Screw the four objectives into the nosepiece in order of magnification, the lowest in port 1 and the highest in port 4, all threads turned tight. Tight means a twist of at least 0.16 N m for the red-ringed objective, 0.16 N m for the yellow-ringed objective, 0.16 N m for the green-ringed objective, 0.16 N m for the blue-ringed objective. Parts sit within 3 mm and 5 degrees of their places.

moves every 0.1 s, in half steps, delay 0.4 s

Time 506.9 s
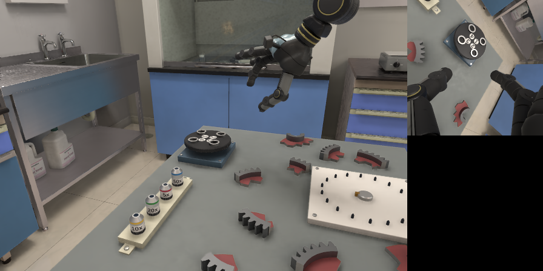C523 R532551448447579531471448580067t500447676i530625657m500537678r470625657e565382440

R420518447509460469500t500502500m500497500e453496432
R420520441509456467500t500509498i500496504m500484496r500496504e449500423
R426518436506458470500t500502500i500500501m500501500r500500501
R435516437504460473500t500505500m500505501
R438520438502458471500m500508502
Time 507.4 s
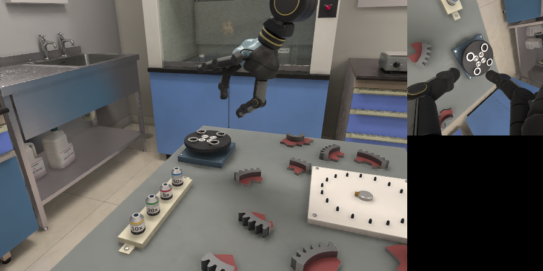C523 R514555436458587527438451561045t500462676i530625657m500530678r470625657e548380420

R434526435499454470500
R430534430497452471500
R429540431496452472500
R433550436494454472500i500502498
R434556446490458474500r500502498
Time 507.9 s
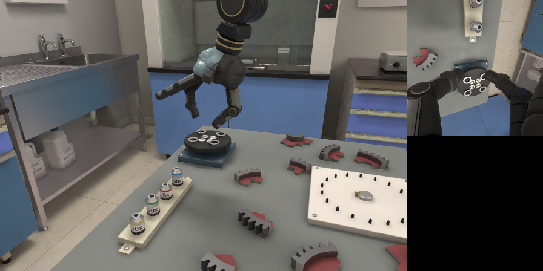C523 R496560420474595517409470529040t500467676i530623658m500530678r470623658e534383396

R445554457490466480500e461568494
R460546473491476486500
R476534481493486492500
R486522491496492495500
R492512497
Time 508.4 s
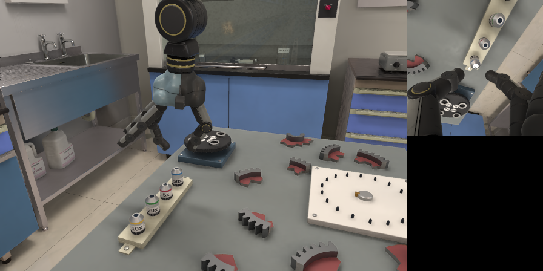C523 R479573402494600504401494491039t500468676i530623659m500530678r470623658e521398385

R497504499500498500500
hold
hold
R500502500
R500514496
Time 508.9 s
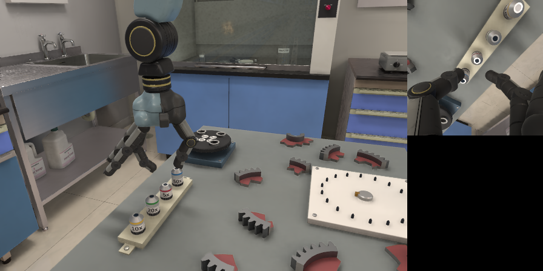C523 R474579399500600500402500481039t500468676i530623659m500530678r470623659e518405386

R499528492
R498548488
R498558488
R501556491
R499542496
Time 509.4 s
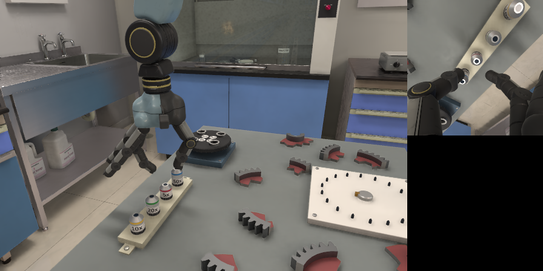C523 R474581398500600500402500480039t500468676i530623659m500530678r470623659e517407386

R500528500
R502520499
R500510500
hold
hold
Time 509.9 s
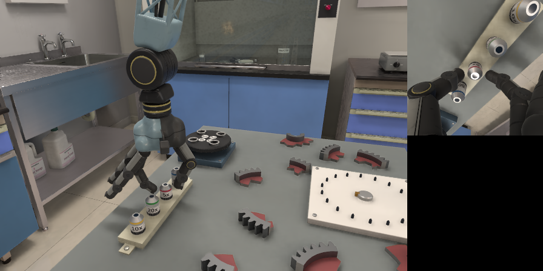C523 R474594396500600500402500480039t500468676i530623659m500530678r470623659e513418385

hold
R500498500t500503500i500502498m500496500r500502498
R500496500t500507500m500493500
R500496500t500509500m500490500
Rt500510500m500495500
R500498500t500504500m500494500
Rt500509496i500501499m500483493r500501499
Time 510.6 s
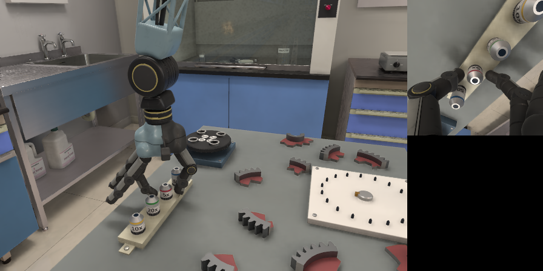C523 R474595396500600500402500480036t500469676i530623659m500528678r470623659e513418386

Rt500519492i500497502m500466484r500497502
Rt500525488i500493505m500459478r500494505
Ri500493506m500461480r500493506
R500498500t500526489i500495503m500459479r500494504
R500490500t500526489i500497502m500458478r500495503
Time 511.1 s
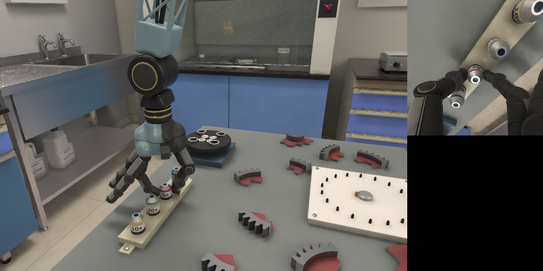C523 R474595396500600500402500480023t500475676i530621660m500522678r470621660e513418385

R500478500i500496502m500458477r500495503
R501456502i500493504r500493504
R501434504r500492504
R502406512499492498500i500494504r500493504
R507392523499480498500i500494503r500494503
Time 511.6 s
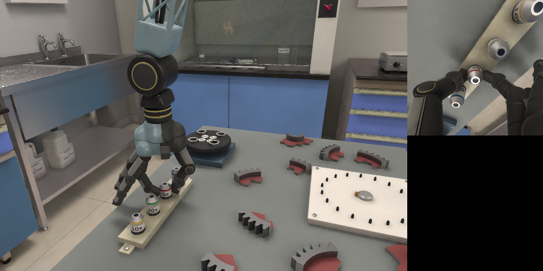C523 R474594396500600500402500480021t500477675i530610669m500521678r470609669e514416385

R515402550499454498500i500496502r500494503
R522424575499430498500
R525454593497416499500i500498501r500496501
R528476594497412499500
R528492594499412498500
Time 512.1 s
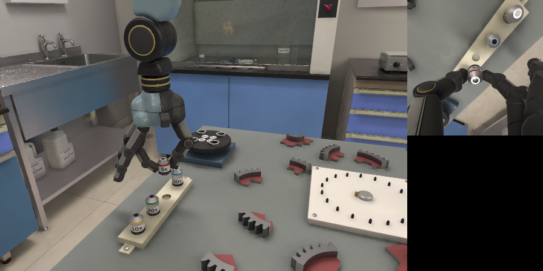C523 R474573399500600500404500471021t500477675i530600675m500521678r470599674e523397389

R526496591500412500500e546508598
R526500591500412500500e550510597
R529500592500412500500e555516599
R529500592499414498500e559520599
R527500593498414501500e565522597
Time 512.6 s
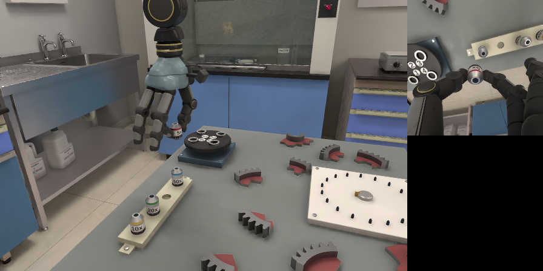C523 R481564423500600500451500413021t500477675i530598676m500521678r470594676e536393416

R526500591498412501500e568526594
R526502591500412500500
R525502587500414500500
R523504583501418502500
R523508571501426502500
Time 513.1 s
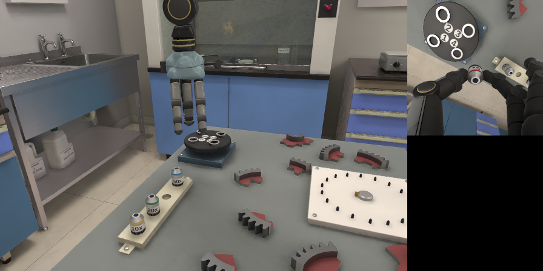C523 R488564447500600500527500404021t500477675i530597676m500521678r470594676e551398441

R518510557500438500500
R510514537500454500500
R503516520500470500500
R502512506500486500500
hold
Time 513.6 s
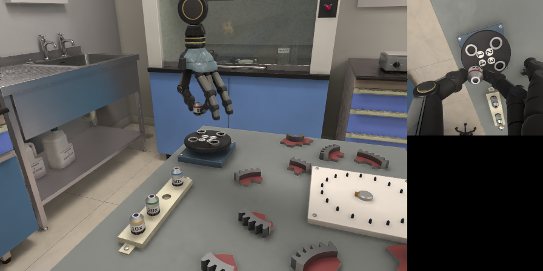C523 R493565467500600500581500441021t500477675i530597676m500521678r470594676e565405456

R500500500501500502500
hold
hold
R502510499
R500522500
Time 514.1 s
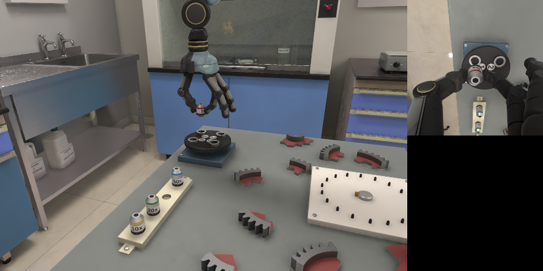C523 R495568472500600500593500462021t500477675i530597676m500521678r470594676e569411462

R499538498
R497546499
R499546498
R499538498
R500524500
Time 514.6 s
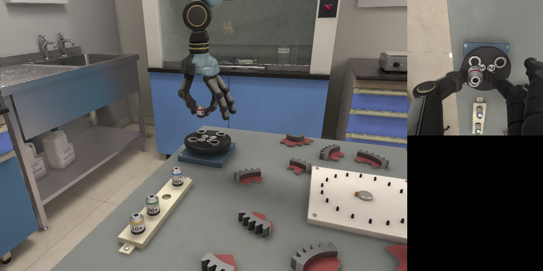C523 R495570472500600500593500462021t500477675i530597676m500521678r470594676e569412462

R500516500
R500512500
R500510500
hold
hold
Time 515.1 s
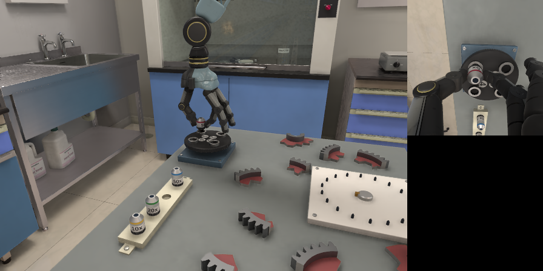C523 R494580472500600500593500462021t500477675i530597676m500521678r470594676e565420463

R500502500500520500500
R500502500500546500500
R500502500500576500500
R502502499502596499500
R502502499502606499500
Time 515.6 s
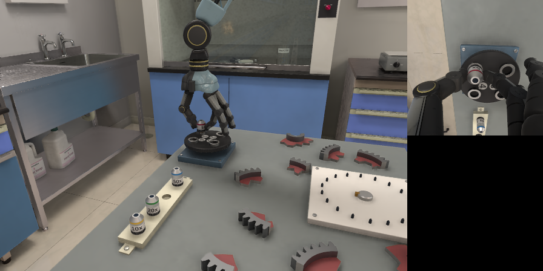C523 R494582472500600500592500461021t500477675i530597676m500521678r470594676e564421462

R502500499502610499500
R502500499500612500500
R504500499500612500500
R504500499502610499500
R504500499502610499500
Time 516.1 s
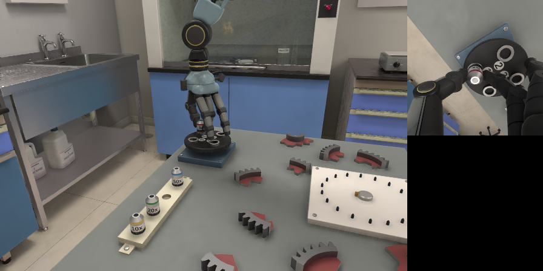C523 R494582472500600500541500409021t500476675i530597676m500521678r470594676e556416454

R504500499502612499500
R503500497500612500500
R503500497500610500500
R503500497502610499500
R503500497502610499500
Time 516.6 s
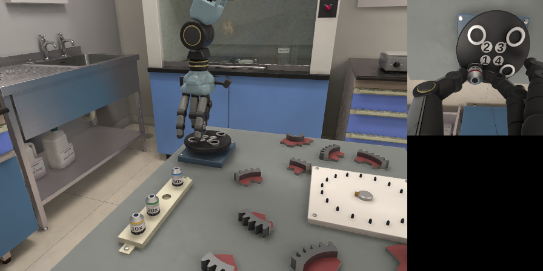C523 R494582472499600500446500416021t500476675i530597676m500521678r470594676e546413445

R501500497500610500500
R501500497500612500500
R501500497500612500500
R500500496502610499500
R500500496502610499500
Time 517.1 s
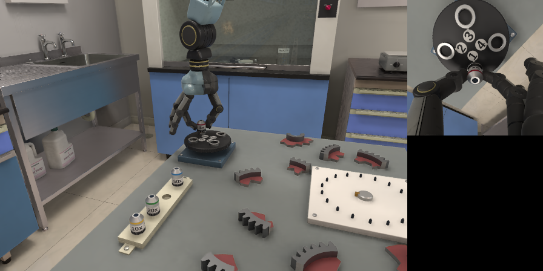C523 R494582472499600500400499499022t500476675i530597676m500521678r470594676e538413435

R499500498500610500500
R499500498500610500500
R499498498500610500500
R499498498502610499500
R497498499503608501500
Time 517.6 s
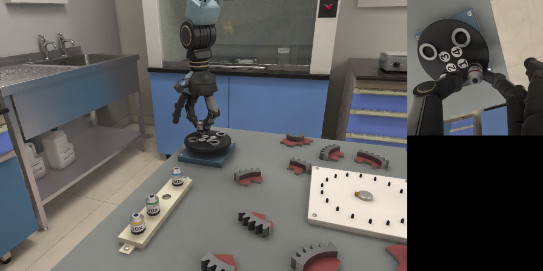C523 R494582471500600500437499578021t500476675i530597676m500521678r470594676e531414425

R497498499503606501500
R498498501503604501500e470524449
R498498501500602500500
R498498501501598502500
R498498501503596501500e474530454
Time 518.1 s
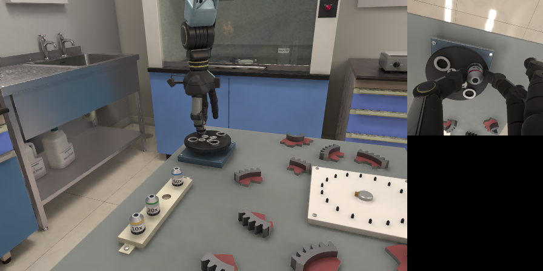C523 R494582471500600500530500595021t500476675i530597676m500521678r470594676e523418414

R498498501503596501500e472532444
R498498501502594499500
R499498503502592499500
R499498503503592501500
R499498503503592501500e486526469
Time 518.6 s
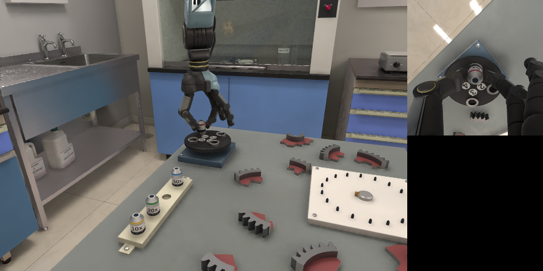C523 R494583470500600500596500527022t500477675i530597676m500521678r470594676e515426399

R501498502503592501500e478550448
R501498502501592502500e472578421
R499496503503588501500e474590416
R499496503503580501500e485566444
R499496503503568501500
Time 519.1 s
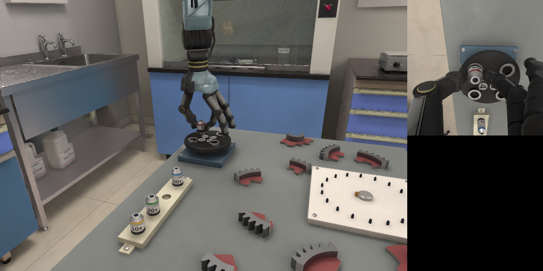C523 R494583470500600500585500447022t500477675i530597676m500521678r470594676e510434390

R501496502501540502500
R501496502500514500500i500499500m500459478
hold
hold
R501496502502494499500t500518493i500499500m500470487
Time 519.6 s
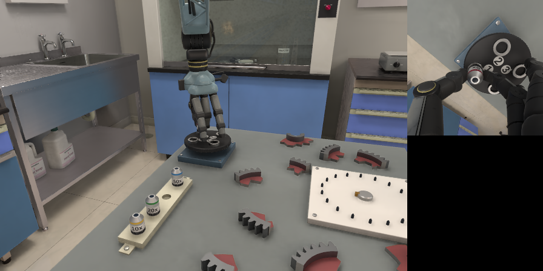C523 R494583470500600500530500405022t500476675i530597676m500521678r470594676e507447378

R501494502502492499500t500505498i500500501m500491497
R501492502500490500500t500499500i500501500m500500501
R501492502500488500500m500500499
R501494502500480500500t500499500m500499499
R502496499500468500500t500499500m500499499
